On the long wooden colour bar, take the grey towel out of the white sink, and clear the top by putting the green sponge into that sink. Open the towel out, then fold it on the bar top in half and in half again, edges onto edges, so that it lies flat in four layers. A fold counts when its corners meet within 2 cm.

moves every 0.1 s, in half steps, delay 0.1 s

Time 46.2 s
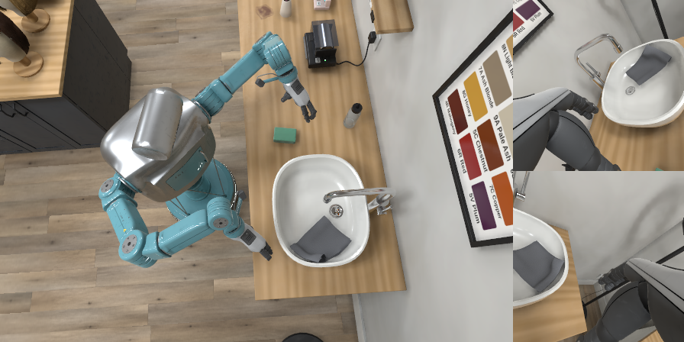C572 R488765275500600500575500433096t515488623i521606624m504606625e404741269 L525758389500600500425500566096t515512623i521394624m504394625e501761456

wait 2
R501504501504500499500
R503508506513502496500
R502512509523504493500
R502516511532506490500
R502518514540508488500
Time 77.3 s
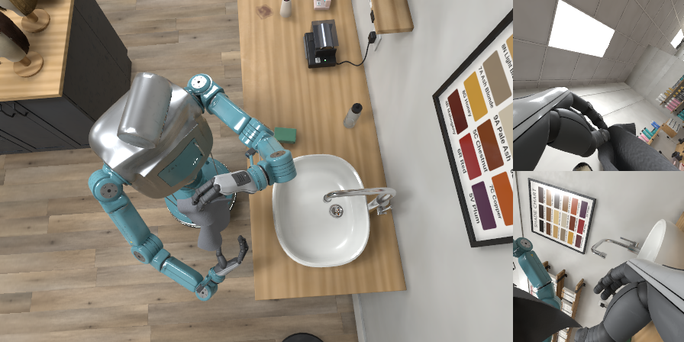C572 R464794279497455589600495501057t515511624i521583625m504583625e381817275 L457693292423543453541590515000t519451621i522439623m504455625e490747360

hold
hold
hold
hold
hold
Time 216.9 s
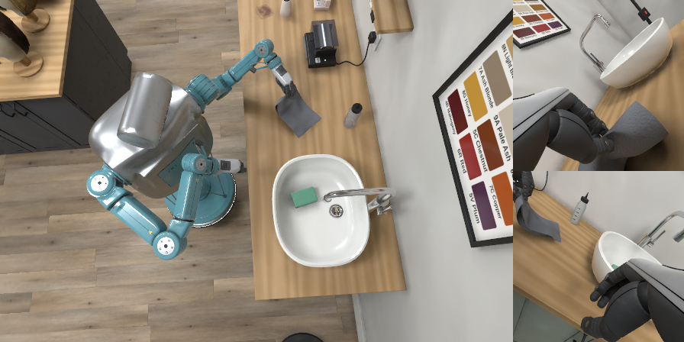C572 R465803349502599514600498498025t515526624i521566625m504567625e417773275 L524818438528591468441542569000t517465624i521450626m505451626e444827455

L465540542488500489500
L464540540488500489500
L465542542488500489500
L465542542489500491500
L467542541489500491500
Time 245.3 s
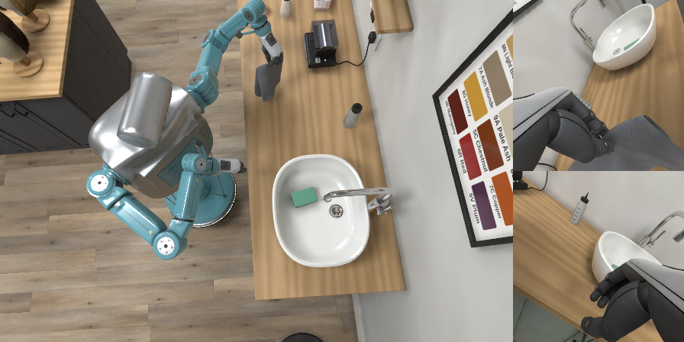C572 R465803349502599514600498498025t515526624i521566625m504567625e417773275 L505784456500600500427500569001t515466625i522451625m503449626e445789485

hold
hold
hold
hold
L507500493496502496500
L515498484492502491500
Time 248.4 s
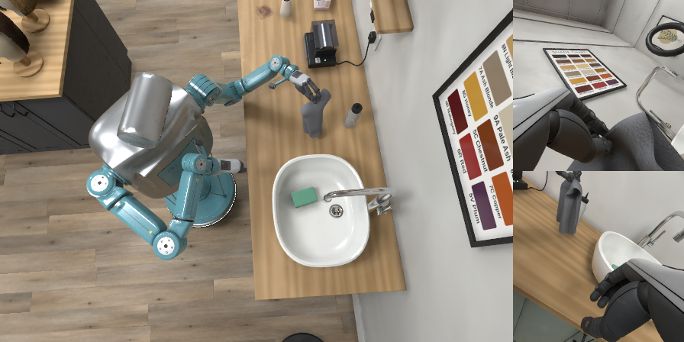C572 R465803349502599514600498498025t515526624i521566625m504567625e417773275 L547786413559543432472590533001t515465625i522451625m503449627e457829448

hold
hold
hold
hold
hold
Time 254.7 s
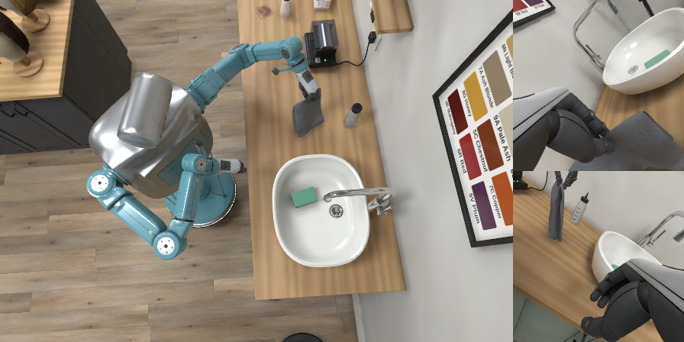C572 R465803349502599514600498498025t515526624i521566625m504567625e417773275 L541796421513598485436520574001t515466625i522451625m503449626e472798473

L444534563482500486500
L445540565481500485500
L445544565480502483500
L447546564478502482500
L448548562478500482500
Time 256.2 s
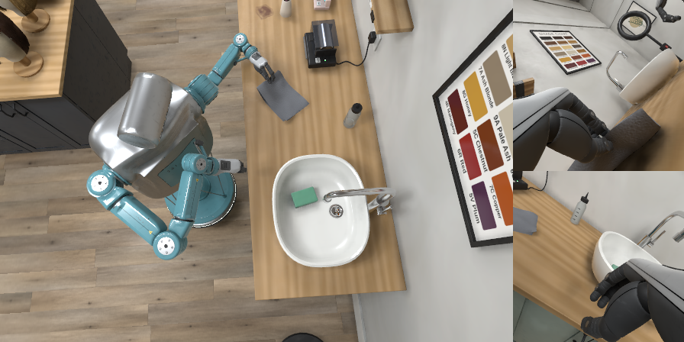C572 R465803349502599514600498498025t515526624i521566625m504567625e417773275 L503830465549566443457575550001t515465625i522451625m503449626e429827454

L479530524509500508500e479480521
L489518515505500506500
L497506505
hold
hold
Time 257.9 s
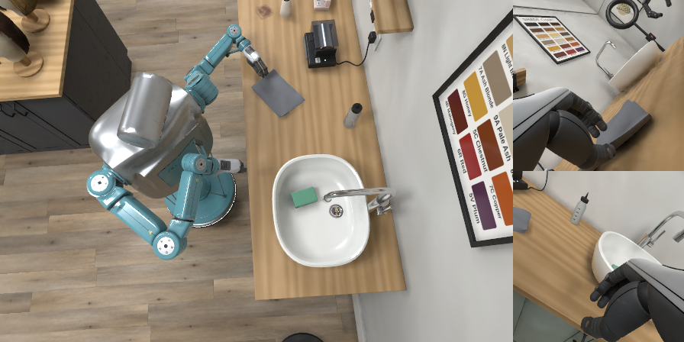C572 R465803349502599514600498498025t515526624i521566625m504567625e417773275 L493834477541578452450563559021t515471624i521435625m504435625e421818463

L496464504520500517500
L503466497519500515500
L505468493518500514500
L504476496513500512500
L503482497509500508500
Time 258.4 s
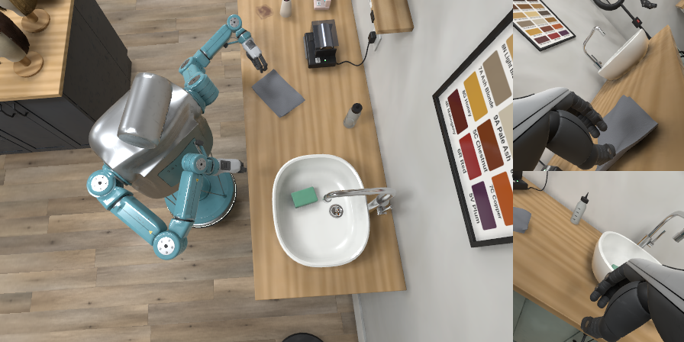C572 R465803349502599514600498498025t515526624i521566625m504567625e417773275 L492826478529590467442544568021t515471624i521435625m504435625e416811468

L503490497
L501496499501500501500
L500500500
hold
hold
L504504502503500503500
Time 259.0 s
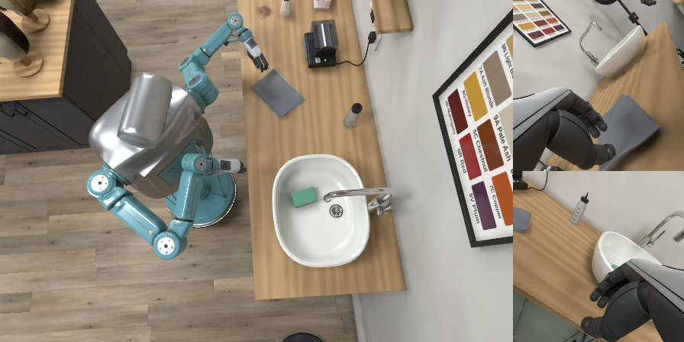C572 R465803349502599514600498498025t515526624i521566625m504567625e417773275 L492824478526592470441540570021t515471624i521435625m504435625e416809470

L511506503508500506500
L518510505513500512500
L522514507519500515500
L528518507522500518500
L531520507523500520500
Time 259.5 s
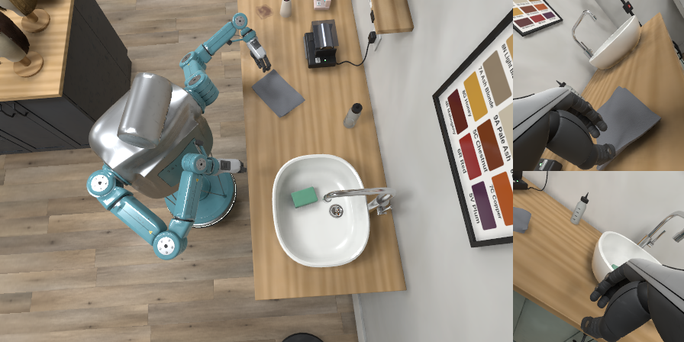C572 R465803349502599514600498498025t515526624i521566625m504567625e417773275 L495826479519596478438529573021t515471624i521435625m504435625e418806472

L529520509523500520500
L522518507520498517500
L517518504515498511500
L511520503511500506500
L508524503508500506500
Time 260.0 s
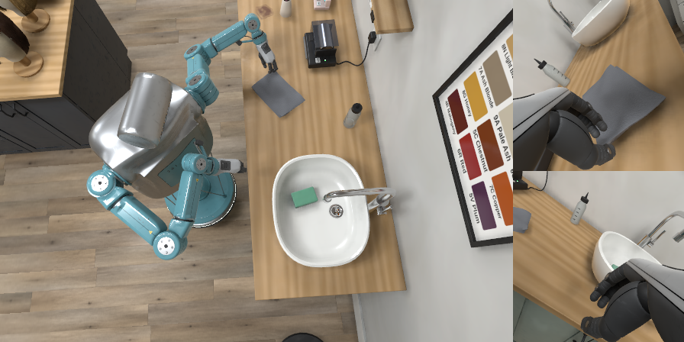C572 R465803349502599514600498498025t515526624i521566625m504567625e417773275 L501832482503600497435505576021t515471624i521435625m504435625e424801477

L506528500505500506500
L504530499505500506500
L503528500505500503500
L503518500504500502500
hold
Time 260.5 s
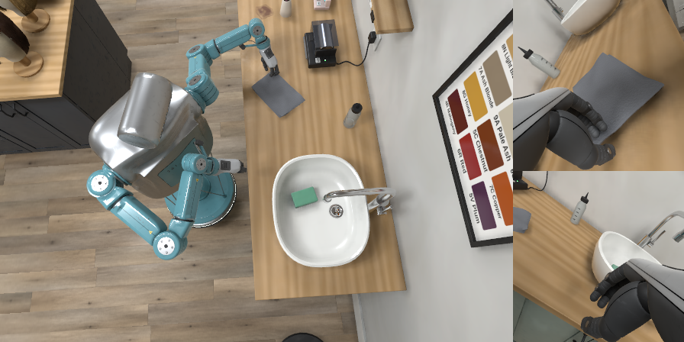C572 R465803349502599514600498498025t515526624i521566625m504567625e417773275 L502839482498600503435497576021t515471624i521435625m504435625e426802477

L500502500
hold
Li500499501m500499501
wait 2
L503484497497498500500
L506466495496496498500m500498501
L513452491497494497500
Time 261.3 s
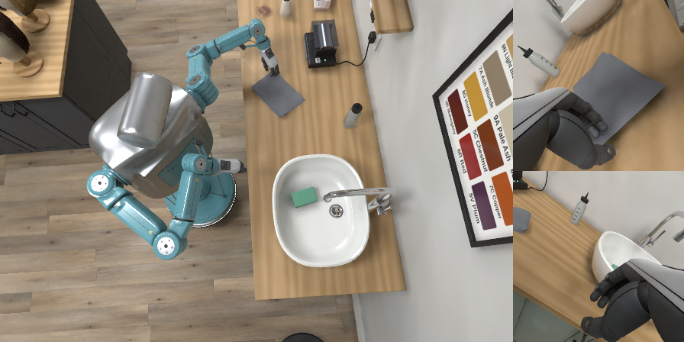C572 R465803349502599514600498498025t515526624i521566625m504567625e417773275 L503837482498600502434497575021t515471624i521435626m504435626e426802478

L518450487500492497500m500500499
L525462483507486496500m500501499
L531478481516478497500
L537488478521474497500
L542494476521474497500
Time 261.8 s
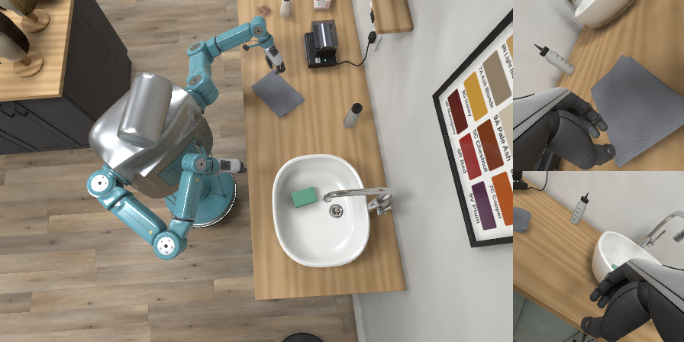C572 R465803349502599514600498498025t515526624i521566625m504567625e417773275 L509828478500600510425493565021t515471624i521435626m504435625e428799479

L547494474521472497500
L547494474523472496500
L547494474523472496500
L547494474521472497500
L547496474521472497500
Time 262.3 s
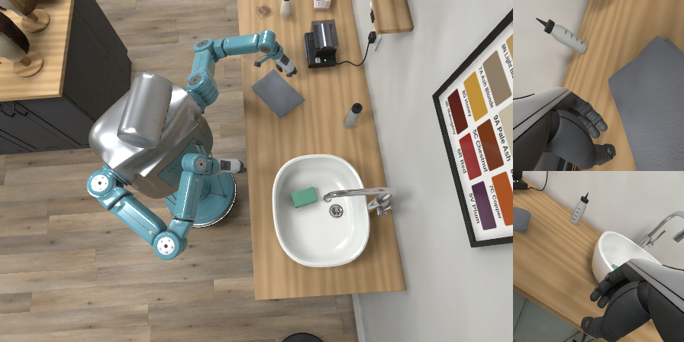C572 R465803349502599514600498498025t515526624i521566625m504567625e417773275 L522826473497595530410484541021t515471624i521435626m504435625e435797481

L545496476524472497500
L544498474524472497500
L543500473521472497500
L535504477520472501500
L528506480521472505500
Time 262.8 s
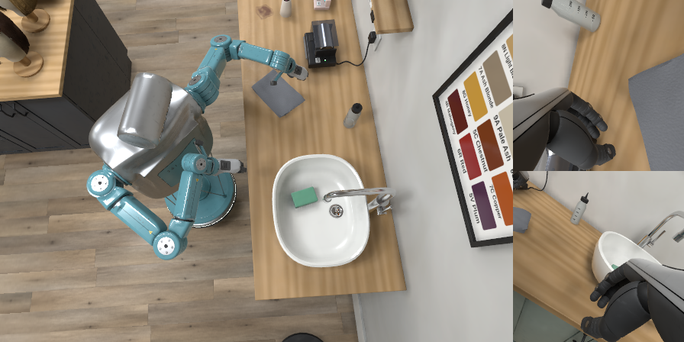C572 R465803349502599514600498498025t515526624i521566625m504567625e417773275 L533825466488587548403480513021t515471624i521435626m504435625e452793482

L524506482521472508500
L519508483519470510500
L518510484519470510500
L518510484519472510500
L519512483518472511500
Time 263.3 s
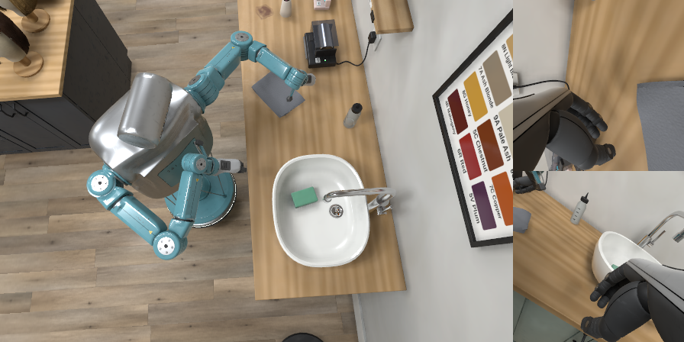C572 R465803349502599514600498498025t515526624i521566625m504567625e417773275 L538827462467575557406472482021t515471624i521435626m504435625e474784478

L518512481518472511500
L517512483519472510500
L516512485518472508500
L516510488518474508500
L515510487515476508500
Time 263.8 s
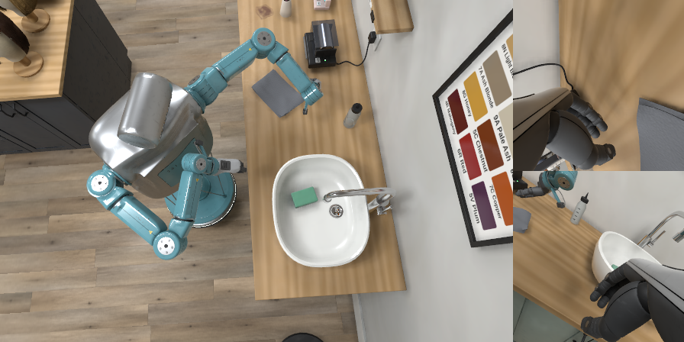C572 R465803349502599514600498498025t515526624i521566625m504567625e417773275 L541829459447562558416470456021t515471624i521435626m504435625e495766465

L512508487511480506500
L509506489507486505500
hold
L501502499
hold
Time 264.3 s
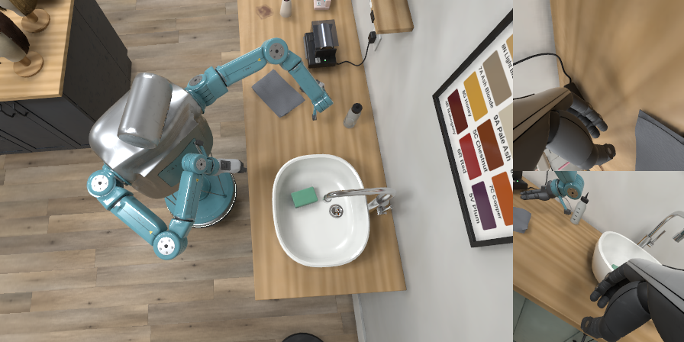C572 R465803349502599514600498498025t515526624i521566625m504567625e417773275 L544831456435553555426471440021t515471624i521435626m504435625e507756448

hold
L493502493503496497500e506494489
L484502485509492495500e511490479
L476504476513488494500e516488467
L468508470515482492500e520488456
Re501500499 L464508465516480491500e520488447
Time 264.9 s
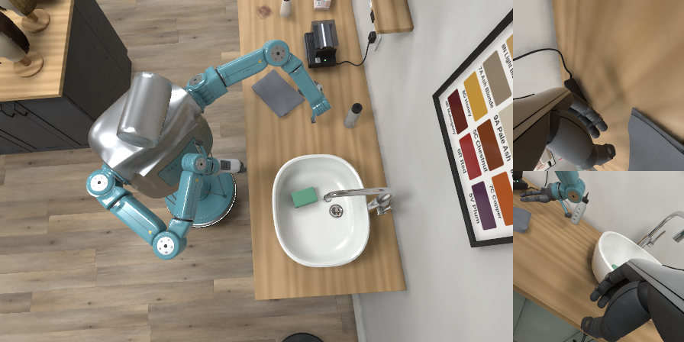C572 R465803349502599514600498498025t515526624i521566625m504567625e417772275 L541831454434552555427475436021t515471624i521435626m504435625e508754445

L461506465519480491500e519490443
L462506464520478490500e516494443
L461506462519478491500e516498437
L461508465519480491500e513502440
L465506467516482491500e510502445
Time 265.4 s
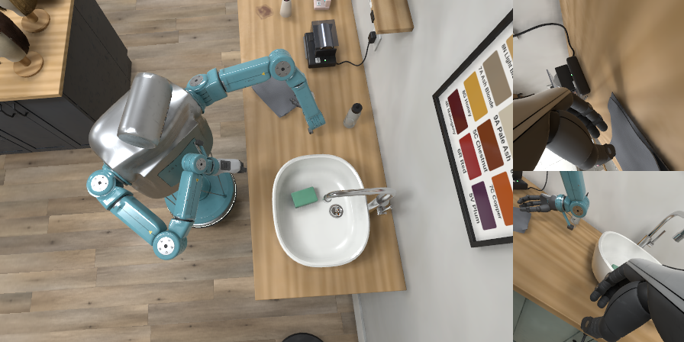C572 R465803349502599514600498498025t515526624i521566625m504567625e417772275 L530833444428549550441495420021t515471624i521435626m504435625e513752429

L473506476513484494500e505500455
L481504482509488495500e505504466
L489502491
L497500497501498499500
L500500500
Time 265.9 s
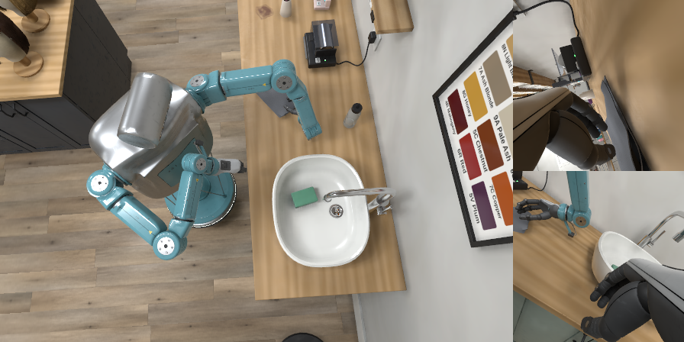C572 R465803349502599514600498498025t515526624i521566625m504567625e417772275 L524834438426548547451507413021t515471624i521435626m504435625e515753419

hold
hold
L499498499497502497500
L497496494495506491500
L496496493492510485500
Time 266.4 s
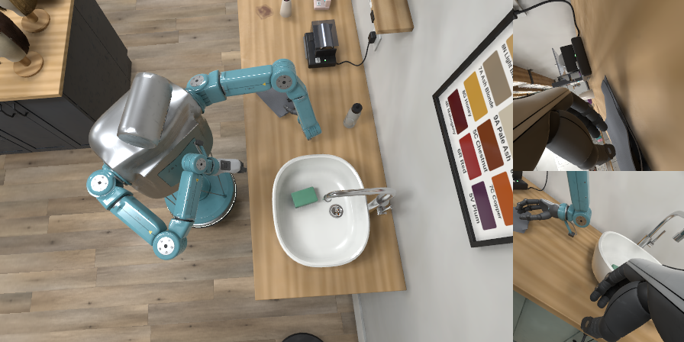C572 R465803349502599514600498498025t515526624i521566625m504567625e417772275 L524834437427550547450507414021t515471624i521435626m504435625e515752420

L495494491488514481500
L492492491487516477500
L491492490487518474500
L491492490486520472500
L492492488485520474500
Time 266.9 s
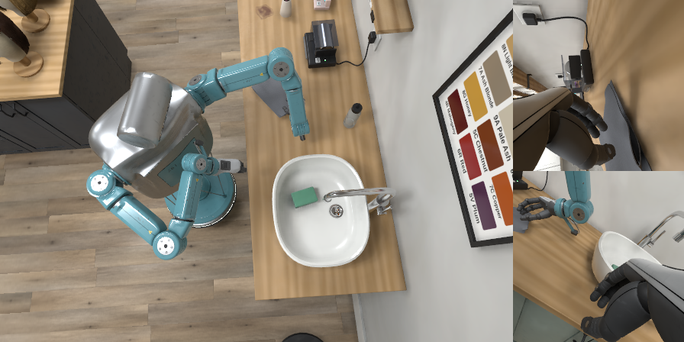C572 R465803349502599514600498498025t515526624i521566625m504567625e417772275 L523833435446568550440510421021t515471624i521435626m504435625e512743425

L491492490485518474500
L491492490486518472500
L491494490486518475500
L492498491488516478500
L493502495491512484500
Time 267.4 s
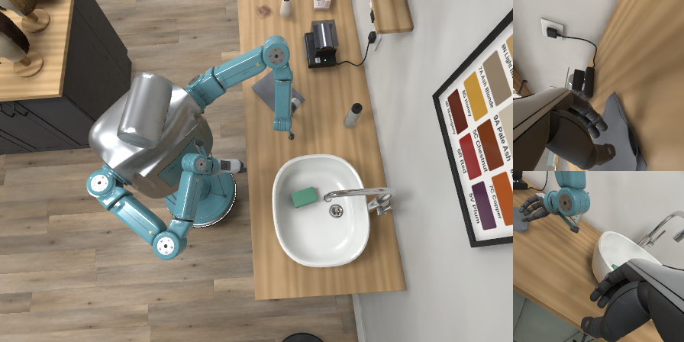C572 R465803349502599514600498498025t515526624i521566625m504567625e417772275 L521832432473585546430516431021t515471624i521435626m504435625e508736433

L496508496492508488500
L497518497
L499528499
L500532500
L500530500
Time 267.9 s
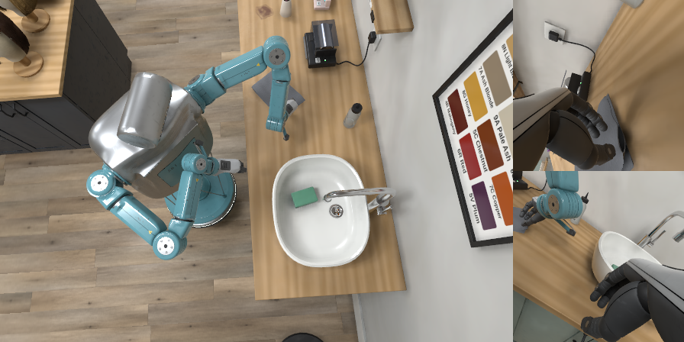C572 R465803349502599514600498498025t515526624i521566625m504567625e417772275 L521837431482588544428518433021t515471624i521435626m504435625e508738433

L500518500
L500506500
hold
hold
hold
L500488500e496488498
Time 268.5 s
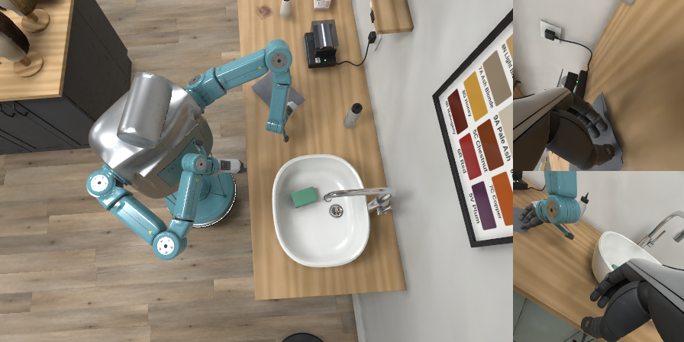C572 R465803349502599514600498498025t515526624i521566625m504567625e417772275 L521840431482588544428518433020t514471624i521435626m504435625e510741432

L500472500t502501501
L501454499t501500501
L503448497501500499500
L506456497
L503470497
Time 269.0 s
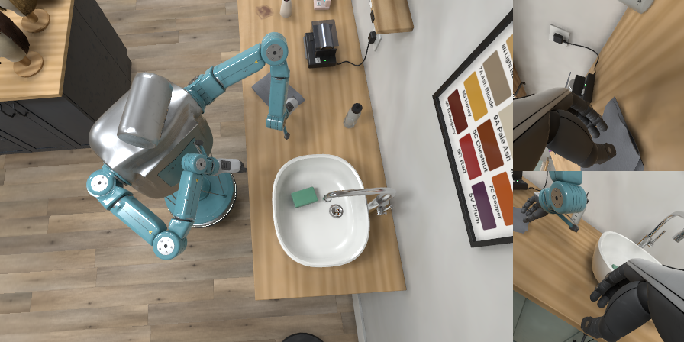C572 R465803349502599514600498498025t515526624i521566625m504567625e417772275 L521830430482588544428519434021t516471625i521435626m504435625e507734434

L501486499t499500499
hold
hold
hold
L506488500497506500500t500503500i500497499m500497500
L513472502495512497500t500509500i500492499m500491500
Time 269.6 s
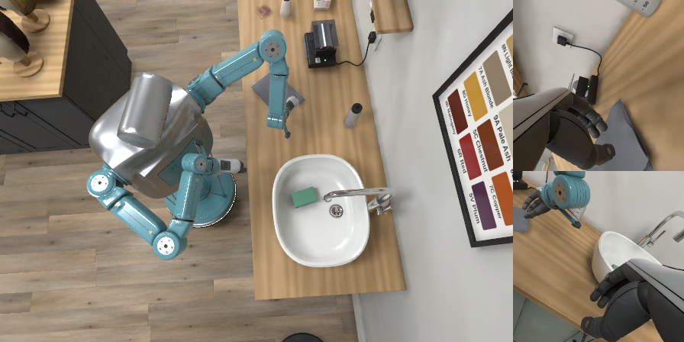C572 R465803349502599514600498498025t515526624i521566625m504567625e417772275 L522827430482588544428519434021t515471624i521435626m504435625e505732435

L520458504492518494500t500514500i500487499m500486500
L527446506490524495500t500515500i500485500m500485500e452450540
L532436506488528495500e437442543
L535430506488530492500e425442548
L531432507488530492500e422452545
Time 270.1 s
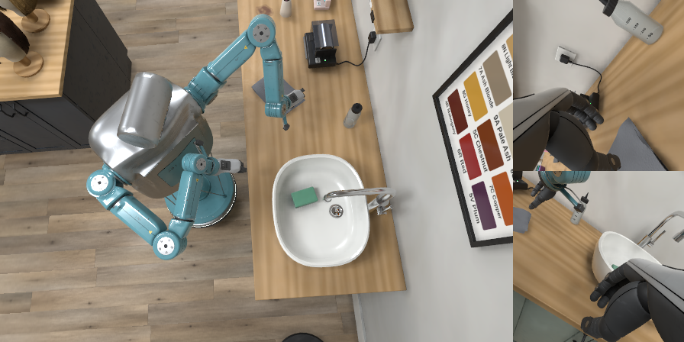C572 R465803349502599514600498498025t515526624i521566625m504567625e417772275 L528816431493592539417516446054t515487624i521419625m504418625e494721445

L528438507489528494500e428470551
L524450506492522494500e442492552
L517466504493514495500e460500536
L510482502496508498500
hold
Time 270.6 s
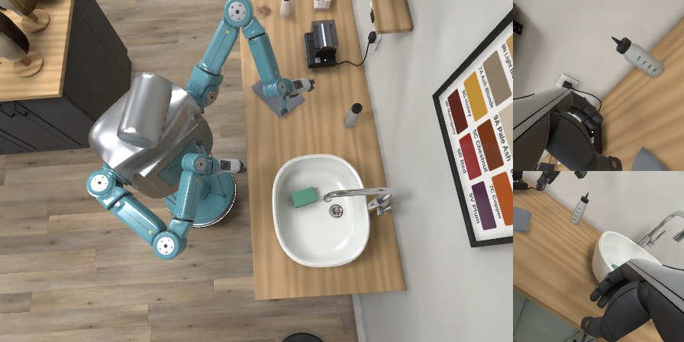C572 R465803349502599514600498498025t515526624i521566625m504567625e417772275 L535802432506595529408517465057t515489624i521417625m504417625e477715457

hold
hold
hold
hold
hold
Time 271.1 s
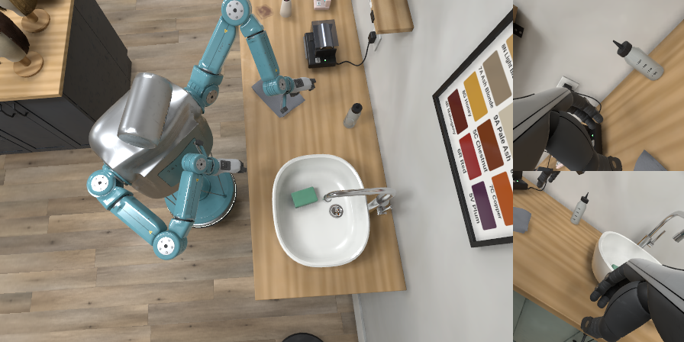C572 R465803349502599514600498498025t515526624i521566625m504567625e417772275 L536801432507595529408517466057t515489624i521417625m504417625e476714458

hold
hold
hold
hold
hold
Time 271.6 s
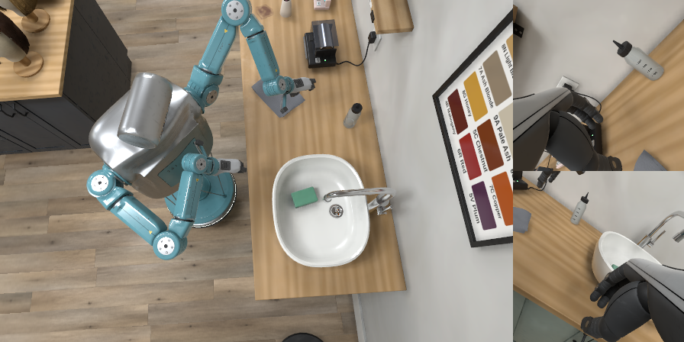C572 R465803349502599514600498498025t515526624i521566625m504567625e417772275 L536801432507595529408517466057t515489624i521417625m504417625e476714458

done
